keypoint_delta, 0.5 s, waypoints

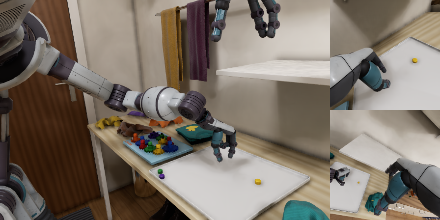R 183 -7 609, 0 100 0, 92 0 38, 119, tips 21 -14 152, 30 130 154, 6 130 155. L 200 449 891, 4 100 -6, -88 0 -47, 15, tips 21 -33 153, 23 -83 155, 9 -54 93. Camera 518, -2 26 96, 100 8 0

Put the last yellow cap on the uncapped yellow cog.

R500501500500499499500499500t500500500i500500500 L586518400505500503498499497t500500500i500500500m500500500
